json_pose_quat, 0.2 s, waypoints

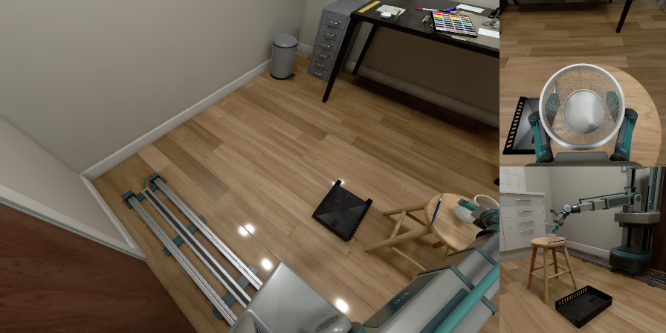R 831 -250 532, 76 0 -65, 1 -100 2, 78. Base. Camera 9 217 1268, 43 38 -82, 66 -75 0
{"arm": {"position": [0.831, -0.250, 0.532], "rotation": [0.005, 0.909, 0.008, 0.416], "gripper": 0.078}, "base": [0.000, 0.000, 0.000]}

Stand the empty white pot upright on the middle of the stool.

{"arm": {"position": [0.833, -0.280, 0.514], "rotation": [0.006, 0.909, -0.005, 0.416], "gripper": 0.070}}
